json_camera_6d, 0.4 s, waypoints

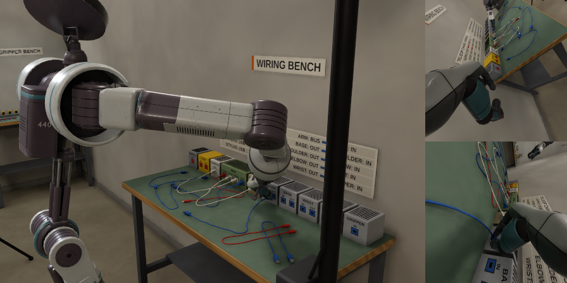R 239 236 1695, 56 58 59, -59 -22 78, 1, tips 23 43 153, 24 74 154, 9 56 79. L -392 -80 2299, 25 80 54, -80 -14 59, 15, tips 25 -34 133, 26 -83 135, 8 -54 93. Base. Camera 739, -2 -96 -27
{"right": {"position": [0.239, 0.236, 1.695], "rotation": [-0.581, 0.784, -0.219, -0.591, -0.221, 0.776], "gripper": 0.001, "thumb": [0.023, 0.043, 0.153], "index": [0.024, 0.074, 0.154], "middle": [0.009, 0.056, 0.079]}, "left": {"position": [-0.392, -0.080, 2.299], "rotation": [-0.550, 0.577, -0.604, -0.796, -0.144, 0.588], "gripper": 0.015, "thumb": [0.025, -0.034, 0.133], "index": [0.026, -0.083, 0.135], "middle": [0.008, -0.054, 0.093]}, "base": [0.000, 0.000, 0.000]}

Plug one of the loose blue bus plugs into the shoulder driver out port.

{"right": {"position": [0.244, 0.235, 1.699], "rotation": [-0.580, 0.785, -0.218, -0.590, -0.221, 0.776], "gripper": 0.000, "thumb": [0.023, 0.055, 0.149], "index": [0.026, 0.062, 0.150], "middle": [0.009, 0.056, 0.079]}, "left": {"position": [-0.392, -0.080, 2.299], "rotation": [-0.551, 0.577, -0.604, -0.796, -0.144, 0.588], "gripper": 0.015, "thumb": [0.025, -0.033, 0.134], "index": [0.026, -0.083, 0.135], "middle": [0.009, -0.054, 0.092]}, "base": [0.000, 0.000, 0.000]}
